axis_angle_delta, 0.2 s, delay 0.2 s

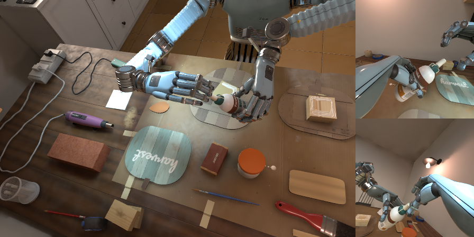R 672 -84 265, -17 76 -63, 29 65 70, 61, tips 16 50 128, 25 128 128, 7 128 127, -11 129 123, -28 131 107. L 641 18 173, 23 -64 -74, -94 -33 -1, 56, tips 16 -51 129, 24 -123 128, 6 -124 127, -11 -124 122, -27 -121 106. Camera 1020 50 774, -42 -29 -86, -31 94 -16

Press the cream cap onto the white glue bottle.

right position: 0.8 -2.5 -1.1; rotation: -0.38 0.34 -0.86 9.8; gripper: 9.2; thumb: 0.1 -1.6 -0.1; index: 0.0 1.5 0.0; middle: 0.0 1.6 0.0; ring: 0.0 1.5 -0.1; little: 0.0 1.6 -0.1
left position: 1.1 8.4 -1.2; rotation: 0.95 0.22 -0.24 15.4; gripper: 4.2; thumb: 0.0 -1.0 0.0; index: -0.1 1.0 -0.1; middle: 0.0 0.6 -0.1; ring: 0.0 0.3 0.0; little: 0.0 -0.1 0.0
